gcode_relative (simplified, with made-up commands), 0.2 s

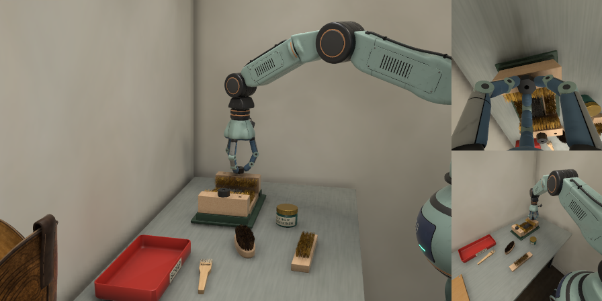R 583 -329 104, 0 1 -100, -71 71 0, 27, tips 0 -21 146, 18 12 146, -18 11 146. Base. Camera 357 1185 529, 17 -96 -24, -98 -18 1

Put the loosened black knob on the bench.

G91 G1 X0.1 Y0.2 Z1.2 A0.0 B0.2 C0.6 S12.3
M100 (thumb) 0.0 -2.1 1.2
M100 (index) 2.5 0.7 1.6
M100 (middle) -2.0 1.7 1.2
